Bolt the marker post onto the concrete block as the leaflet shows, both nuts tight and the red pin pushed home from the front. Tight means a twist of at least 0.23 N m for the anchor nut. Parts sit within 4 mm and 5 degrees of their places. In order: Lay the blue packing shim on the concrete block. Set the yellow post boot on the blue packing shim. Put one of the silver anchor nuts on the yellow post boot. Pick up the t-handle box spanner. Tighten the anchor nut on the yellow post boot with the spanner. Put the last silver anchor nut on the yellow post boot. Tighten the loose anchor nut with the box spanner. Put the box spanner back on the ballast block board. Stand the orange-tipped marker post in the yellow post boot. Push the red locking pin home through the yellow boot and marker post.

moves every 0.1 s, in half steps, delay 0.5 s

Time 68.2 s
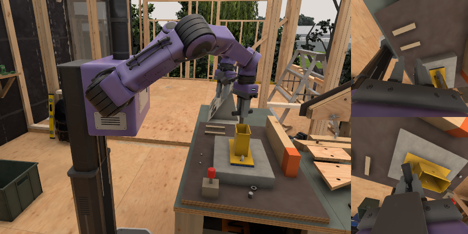C520 R569580473500600500519500402017e512502415 L558577530488598485576500435027e497502582

R500486500498518499500
R500484497500480500500
R500488497500440500500
R498492499500402500500
R499498502500376500500e527526460
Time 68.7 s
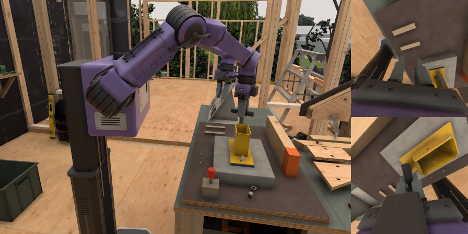C520 R569579473500600500432500427017e507497423 L558577530487598485576500435027e496502582

R499498502500364500500
R500498500500362503500
R501498498500362503500e528538461
R501498498500362500500
R500498500500360500500
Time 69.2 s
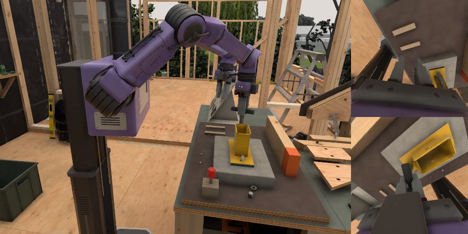C520 R569577473500600500459500409017e509498419 L558577529488598485576500435027e496502582

R497498500500360500500e523542467
R497498500500360500500
R500498500500362500500
R500498500500362500500e520546478
R500498500500360500500
